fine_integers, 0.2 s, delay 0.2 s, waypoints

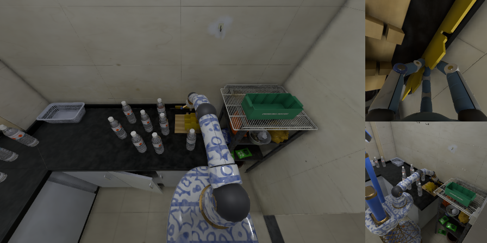R 812 80 68, 52 1 -85, 85 0 52, 6, tips 0 -11 148, 10 6 148, -8 6 148. Base. Head 0 52. Camera 15 151 849, 62 0 -78, 0 -100 0
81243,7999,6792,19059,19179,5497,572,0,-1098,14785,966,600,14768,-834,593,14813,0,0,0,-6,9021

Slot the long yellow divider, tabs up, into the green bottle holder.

81266,7998,6742,19110,19231,5419,318,0,1066,13419,-1426,-876,12850,1514,-933,12796,-4,-1,-1,-25,9009
